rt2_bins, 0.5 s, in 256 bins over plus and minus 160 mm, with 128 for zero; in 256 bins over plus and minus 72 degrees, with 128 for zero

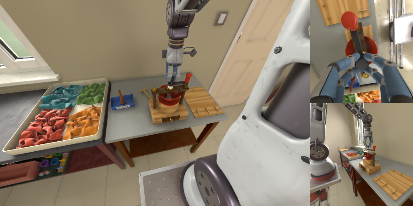R 730 -2 280, 0 -1 -100, -98 18 0, 7, tips 19 -10 146, 18 13 145, -18 12 145, -18 -10 146. Camera 304 174 583, 67 -14 -73, -21 -98 0

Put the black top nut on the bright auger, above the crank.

0 127 128 123 128 128 103 255 128 128 128 128 128 128 128 128 128 128 128 128
